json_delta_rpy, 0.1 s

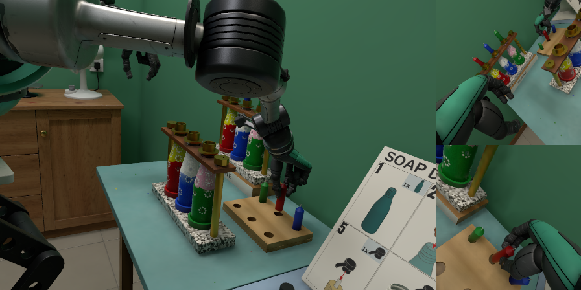R 607 -284 84, 0 0 -100, 100 -4 0, 13, tips 15 34 124, 23 63 125, 6 61 124, -10 40 60, -21 40 55. L 477 170 306, 1 0 -100, -77 64 -1, 39, tips 15 -20 125, 24 -74 125, 6 -74 125, -10 -41 66, -22 -39 59. Base. Camera -54 -694 435, 68 67 -31, 72 -69 9

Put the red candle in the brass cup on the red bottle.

{"right": {"position": {"x": -4.8, "y": 7.1, "z": 15.8}, "grip": 0.00, "middle": {"middle_x": 0.3, "middle_y": 0.9, "middle_z": 0.8}, "ring": {"ring_x": 0.1, "ring_y": 0.8, "ring_z": -1.7}, "little": {"little_x": -0.4, "little_y": 1.1, "little_z": -1.9}}}
